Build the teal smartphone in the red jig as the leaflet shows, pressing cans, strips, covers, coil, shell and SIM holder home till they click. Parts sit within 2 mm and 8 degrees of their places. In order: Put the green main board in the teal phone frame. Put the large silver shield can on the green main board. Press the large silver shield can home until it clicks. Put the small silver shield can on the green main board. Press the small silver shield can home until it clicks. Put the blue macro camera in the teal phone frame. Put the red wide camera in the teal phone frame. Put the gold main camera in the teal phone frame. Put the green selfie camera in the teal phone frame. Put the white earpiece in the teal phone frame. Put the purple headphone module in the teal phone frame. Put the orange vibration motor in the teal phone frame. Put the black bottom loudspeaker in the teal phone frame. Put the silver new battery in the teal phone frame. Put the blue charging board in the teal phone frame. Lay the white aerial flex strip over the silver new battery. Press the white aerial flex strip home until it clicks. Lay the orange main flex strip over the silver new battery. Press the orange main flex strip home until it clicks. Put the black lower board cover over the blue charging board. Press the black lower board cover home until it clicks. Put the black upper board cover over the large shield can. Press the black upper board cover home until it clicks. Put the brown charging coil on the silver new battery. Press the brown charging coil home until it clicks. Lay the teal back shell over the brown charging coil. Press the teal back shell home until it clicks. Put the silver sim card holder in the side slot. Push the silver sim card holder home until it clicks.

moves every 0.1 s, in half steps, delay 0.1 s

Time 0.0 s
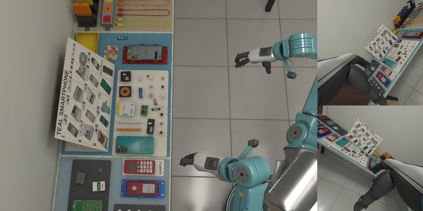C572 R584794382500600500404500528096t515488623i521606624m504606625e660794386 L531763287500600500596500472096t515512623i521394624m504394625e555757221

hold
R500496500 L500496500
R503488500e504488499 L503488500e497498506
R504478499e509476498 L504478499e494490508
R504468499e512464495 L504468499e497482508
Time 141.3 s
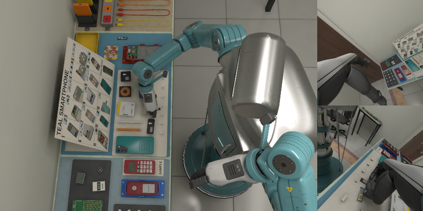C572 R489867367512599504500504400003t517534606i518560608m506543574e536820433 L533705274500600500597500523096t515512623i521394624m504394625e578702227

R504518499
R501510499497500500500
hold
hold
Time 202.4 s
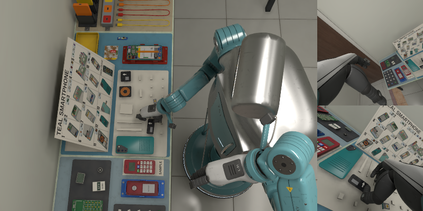C572 R483862349499599488401500515017t517524606i517569608m506544574e555834404 L533705274500600500597500523096t515512623i521394624m504394625e578702227

R500510492
hold
hold
hold
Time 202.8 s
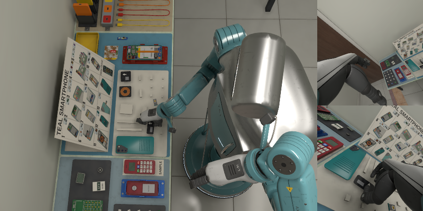C572 R483863347499599488401500515017t517524606i517569608m506544574e554834404 L533705274500600500597500523096t515512623i521394624m504394625e578702227

R501510499
R503518497
R503524497
R500522497
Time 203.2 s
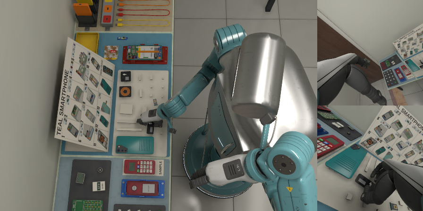C572 R484867347499599488401500515017t517524606i517569608m506544574e555834404 L533705274500600500597500523096t515512623i521394624m504394625e578702227

R500516497
R500508500
R500502500
hold
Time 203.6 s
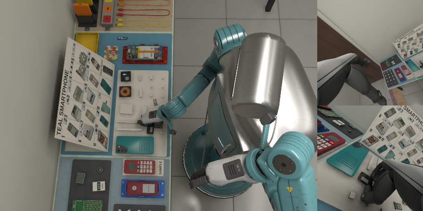C572 R484869346499599488401500515017t517524606i517569608m506544574e556834404 L533705274500600500597500523096t515512623i521394624m504394625e578702227

hold
Rt500505500i501495500
hold
Ri500495500
Rt500501499i500498499
Rt500503498i501496498m501500497
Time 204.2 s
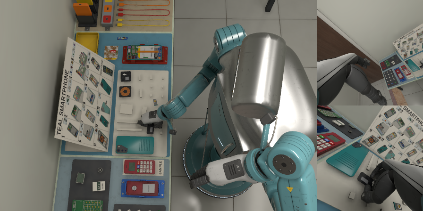C572 R484868346498599488401500515014t517526607i517567609m506544574e556834404 L533705274500600500597500523096t515512623i521394624m504394625e578702227

hold
R500500500t500504498m500500497
R500498500m500500497
R500490500
